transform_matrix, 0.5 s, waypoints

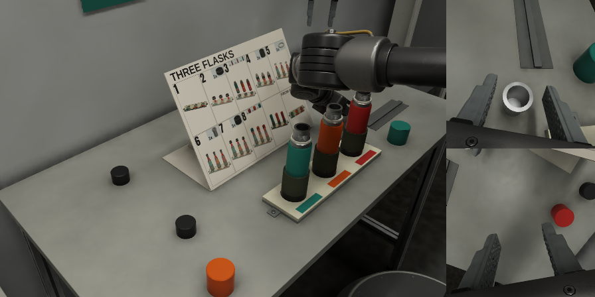R 438 -382 272, 0 0 -100, 99 14 0, 48. L 335 -250 68, -56 -55 -62, -70 72 0, 53. Base. Camera 434 860 687, 19 -79 -58, -97 -23 0
right matrix: -0.136 0.991 0.004 0.438 0.991 0.136 0.002 -0.382 0.002 0.005 -1.000 0.272; gripper: 0.048
left matrix: -0.445 -0.698 -0.561 0.335 -0.435 0.716 -0.546 -0.250 0.783 0.001 -0.622 0.068; gripper: 0.053
base: 0.000 0.000 0.000

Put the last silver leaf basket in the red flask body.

right matrix: -0.137 0.991 0.004 0.438 0.991 0.137 0.002 -0.382 0.002 0.005 -1.000 0.272
left matrix: -0.441 -0.704 -0.556 0.335 -0.438 0.710 -0.552 -0.250 0.783 0.000 -0.621 0.061; gripper: 0.030
